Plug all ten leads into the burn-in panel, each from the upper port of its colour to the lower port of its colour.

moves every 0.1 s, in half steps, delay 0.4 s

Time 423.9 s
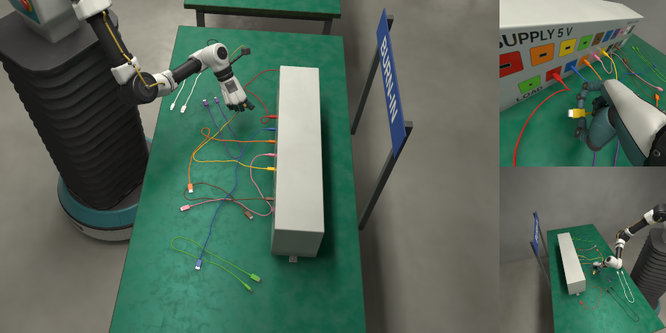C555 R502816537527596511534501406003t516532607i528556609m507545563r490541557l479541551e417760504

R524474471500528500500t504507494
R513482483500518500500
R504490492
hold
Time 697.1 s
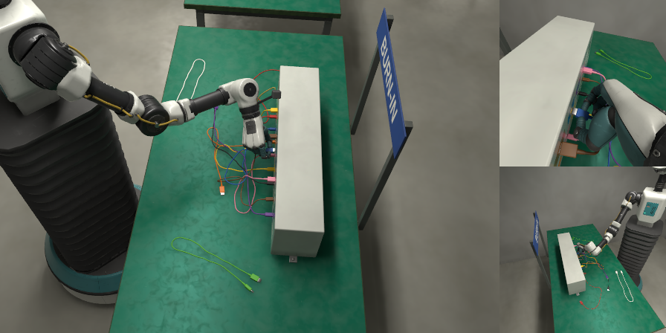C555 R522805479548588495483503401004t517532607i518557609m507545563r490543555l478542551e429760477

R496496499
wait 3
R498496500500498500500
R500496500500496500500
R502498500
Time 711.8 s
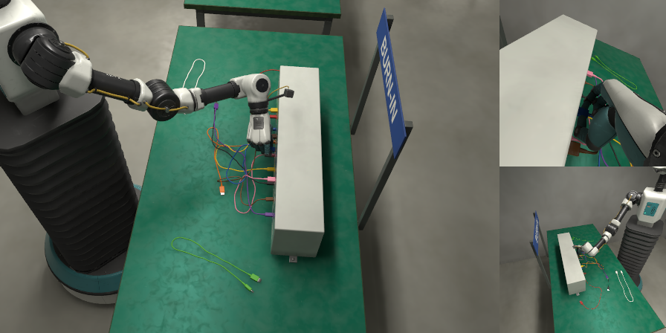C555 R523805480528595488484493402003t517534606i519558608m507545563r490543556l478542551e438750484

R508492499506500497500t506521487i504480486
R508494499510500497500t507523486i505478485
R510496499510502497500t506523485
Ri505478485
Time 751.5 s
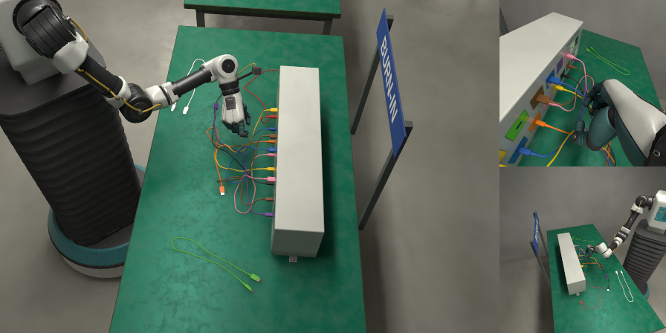C555 R503800499540591495488500401015t517526607i518568608m506543574r490540566l478539560e413767498

B525561466
B526563465
B527566464
B529567463
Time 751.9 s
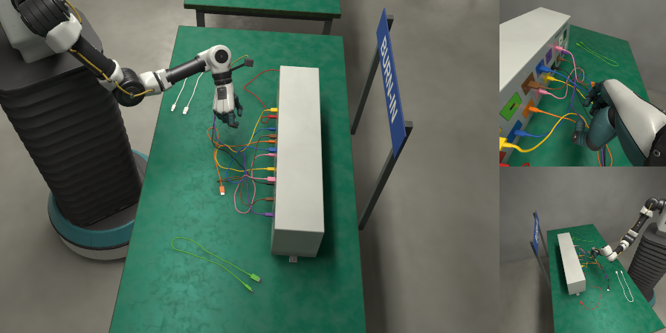C555 R495800508540591491479500402015t517526607i518568608m506543574r490540566l478539560e406767515

B529567462
B529568462
R500498500 B528569462
B528568463
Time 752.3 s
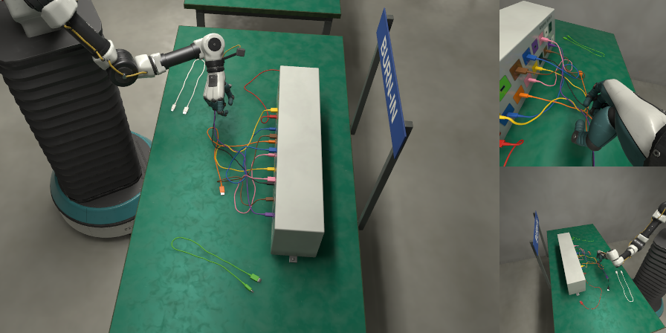C555 R487800521539591487469500405015t517526607i518568608m506543574r490540566l478539560e398767537

B528566463
B528565464
B527565464
B526562465
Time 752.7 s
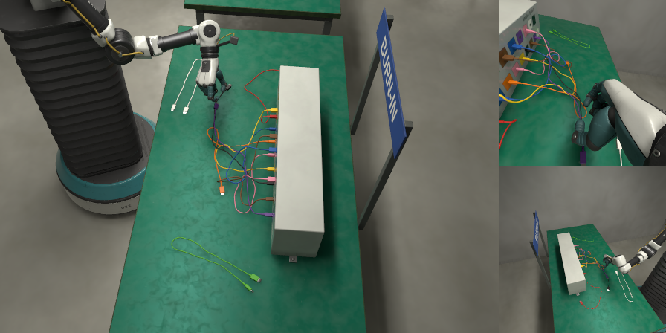C555 R480800535537591483460500408015t517526607i518568608m506543574r490540566l478539560e393767563

B524558467
B523555470
B521552471
B519548473
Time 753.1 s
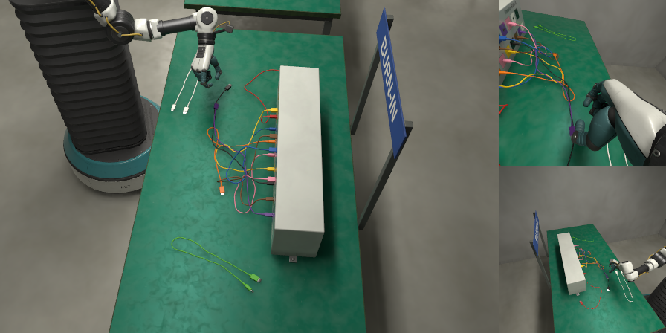C555 R473800552535591479449500414015t517526607i518568608m506543574r490540566l478539560e390767587

B518544476
B516540479
B514535481
B512530483
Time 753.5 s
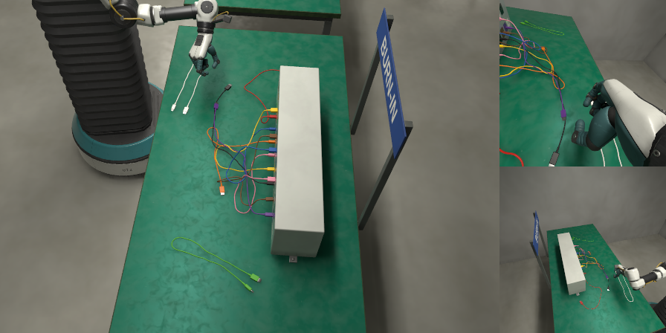C555 R469800566532591476441500419015t517526607i518568608m506543574r490540566l478539560e390767608

B510524487
B507518490
B505512493
B503507496
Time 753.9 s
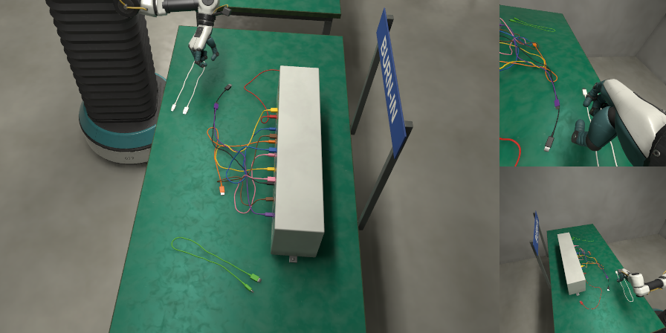C555 R468800575531591474436500423015t517526607i518568608m506543574r490540566l478539560e391767624

hold
hold
hold
hold
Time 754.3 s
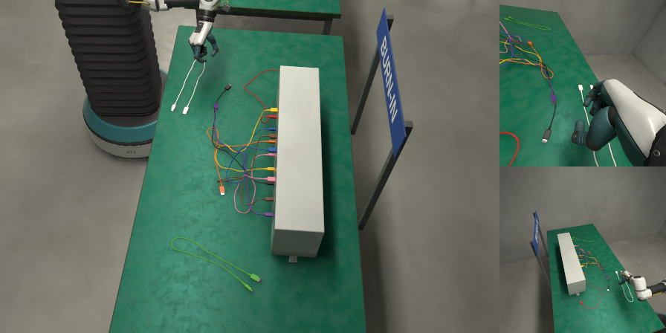C555 R467800581530591473433499426015t517526607i518568608m506543574r490540566l478539560e392767631

hold
R484506494501508501500
R467518480501518501500
R448532465503528503500
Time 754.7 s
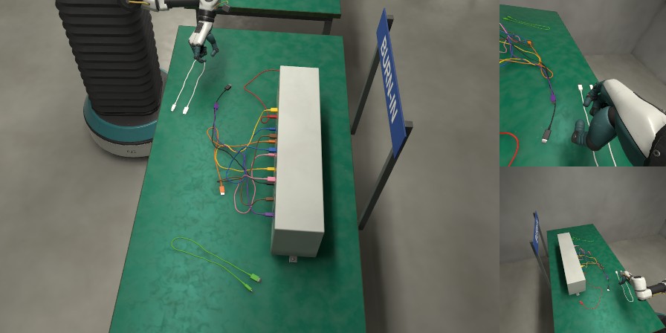C555 R467800581530591473433500426015t517526607i518568608m506543574r490540566l478539560e393767631

R437538459504532504500
R432544456506536505500
R432542456504536504500
R432542456506536503500
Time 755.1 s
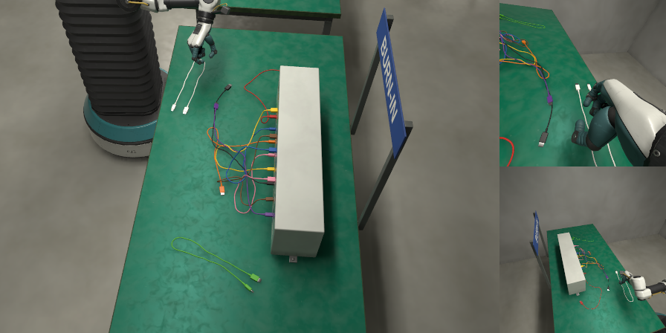C555 R464802579528592472429500430015t517526607i518568608m506543574r490540566l478539560e392767630

R435542456506536503500
R435542456506536503500
R437538459506534503500
R446530467506528503500
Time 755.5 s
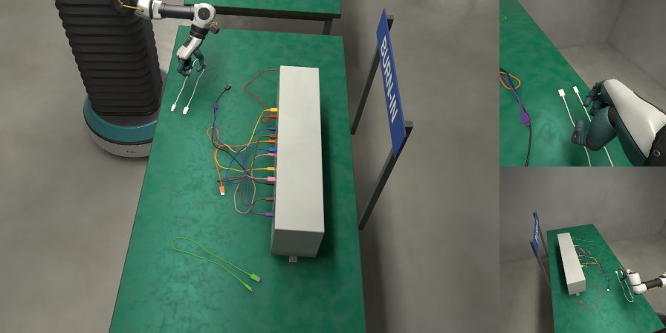C555 R451811570518593469414500449015t517526607i518568608m506543574r490540566l478539560e388767623

R462520476504520501500
R480510489501510501500
hold
R500496503
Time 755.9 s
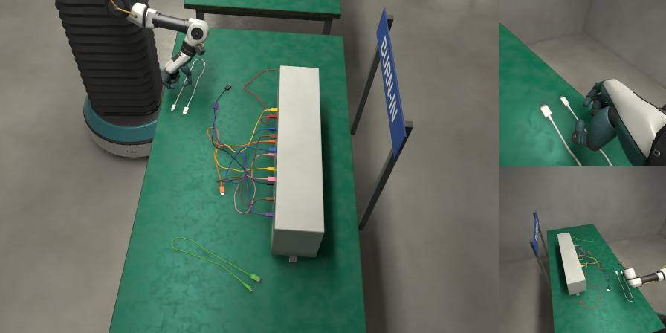C555 R438820561509595470404500471015t517526607i518568608m506543574r490540566l478539560e385765615

hold
hold
R503512481
R508528464
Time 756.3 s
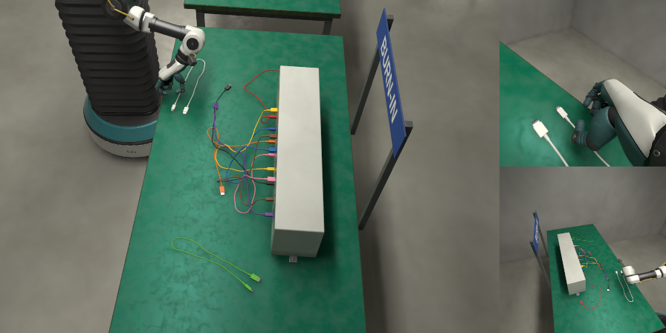C555 R432824557505595471402500480015t517526607i518568608m506543574r490540566l478539560e384764612

R508534461500498500500
R507530474
R504528487
R500524497
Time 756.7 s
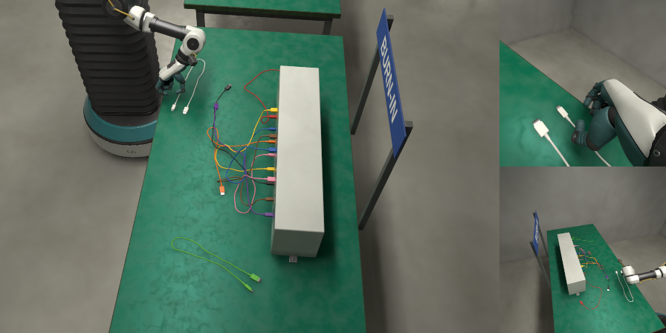C555 R433824556506595471402500480015t517526607i518568608m506543574r490540566l478539560e386764612

R497514503
hold
Rt499498501i499500500
R496504502
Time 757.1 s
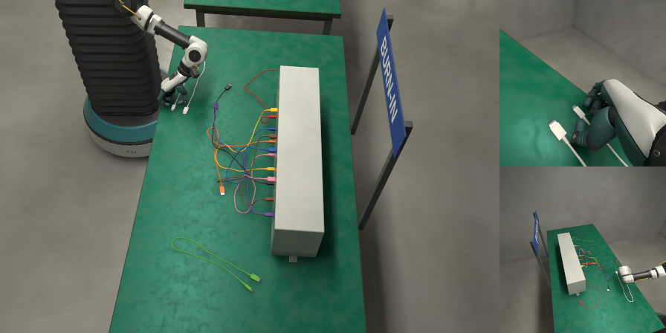C555 R435832550506596471402499479015t517526607i518568608m506543574r490540566l478539560e394760612

hold
Rt500504502i500496501
R496504504500500500500t500504501
Ri500496500
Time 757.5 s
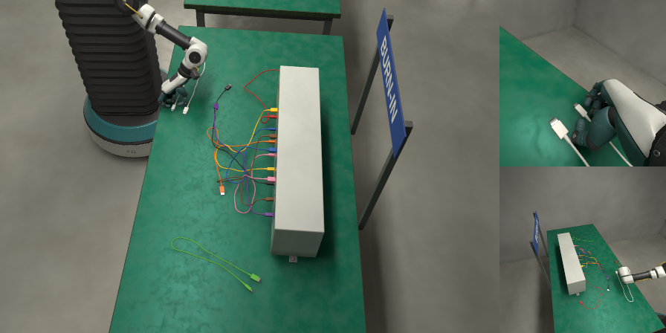C555 R435833550506595471402500479014t518527606i518568607m506543574r490540566l478539560e396759613

Ri500495500
Ri501495500
R494504503t500498501
Ri501496501
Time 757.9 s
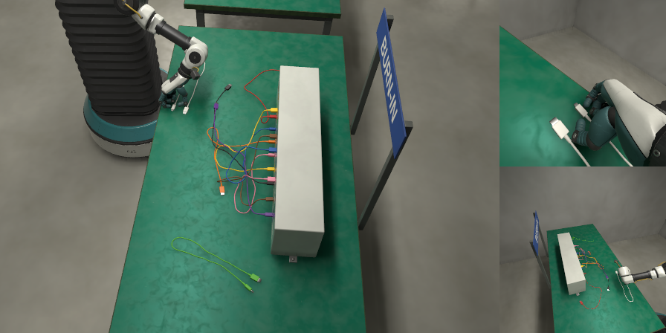C555 R435833550507595471402500479012t517528606i517566608m506543574r490540566l478539560e396759613

Ri500496501
Ri500496501
Ri500495500
Ri500495500
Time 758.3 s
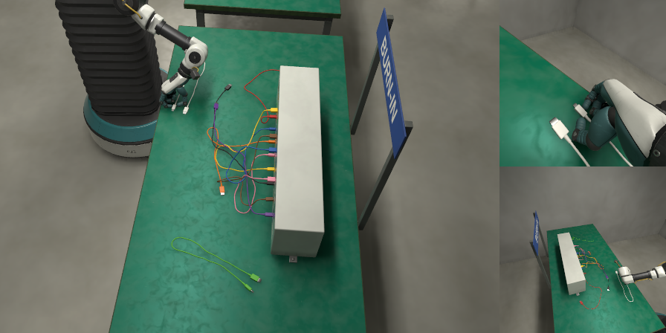C555 R435833550507595471402500479008t518529606i518561607m506543574r490540566l478539560e396759613

Ri500495500
Ri501496500
Rt500504499i501497498m500500499
Rt501512496i502491494m500500497r500500498l501501498
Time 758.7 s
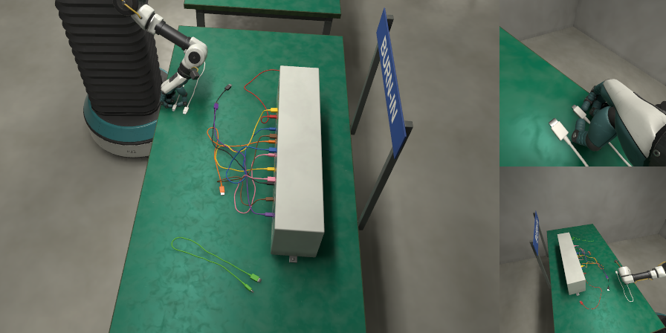C555 R434833550506595471402500479008t518527606i519557608m506543574r490540566l478539560e396759613

Rt501519492i503486489r500500497
R494496503t501518492i503483488m500500497l501501497
R494482503t502519490i504480486m500500497r500500497
R491462498501498501500i504479485m500500497r500500497l500500498
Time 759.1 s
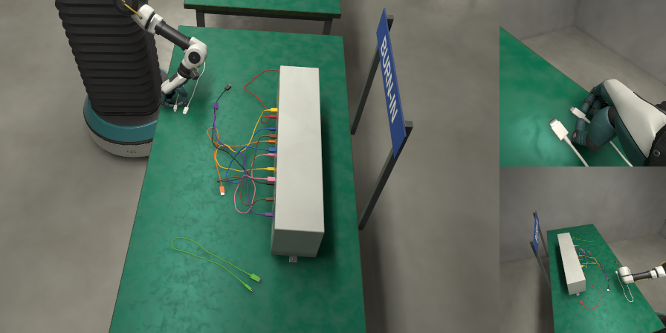C555 R435833550506595471402500479006t518527606i519554608m506543574r490540566l478539560e396759613

R490440491500490500500t502516490i504480486m500500497l500500498
R479432481500480500500t501512492i503484489m500500497r500500497l500500498
R470434470500470500500t501511492i503485489m500500497l500501498
R464440462500464500500t501513491i503483488m500500497r500501497l500501498
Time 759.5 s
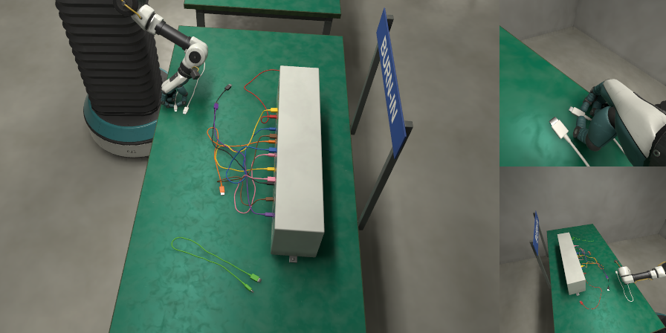C555 R435832550506596471402500479002t518533607i519555609m506543570r490540563l479540557e394760612

R463442458500460500500t501512492m500500497l500501498
R469448463500464500500t500507495i502487492r500501497l500501498
R476458473501472501500i502488492m500501498l500501498
R487474485501484501500r499501499
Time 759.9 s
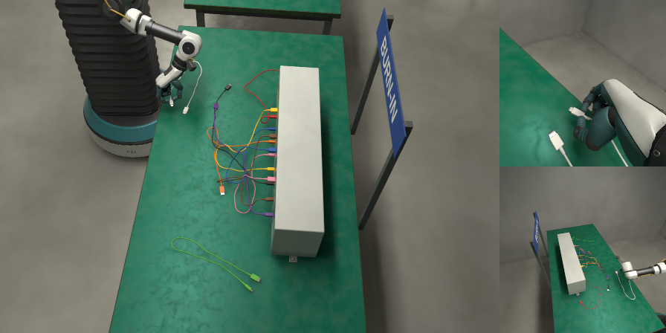C555 R432821546510596472406500467002t518533607i519555609m506543567r490540559l479540554e381762605

R494486495m500502499r499502499
R499496501500498500500
R501496501
hold
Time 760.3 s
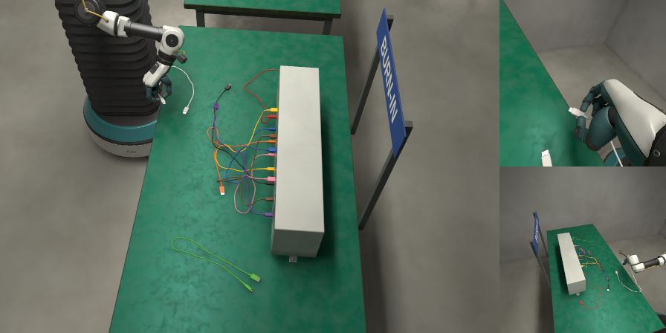C555 R426812539516596475415500447002t518533607i520555609m506543564r490541557l478542552e364757593

hold
hold
hold
B499498501
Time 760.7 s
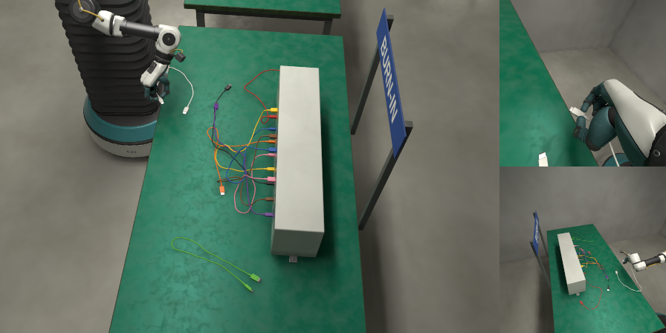C555 R425810538517596477418500442003t518533607i518555609m506545562r490543556l478542551e362756591

B498496502
B498493504
B497491505
B496489506
B495487506
B495485507
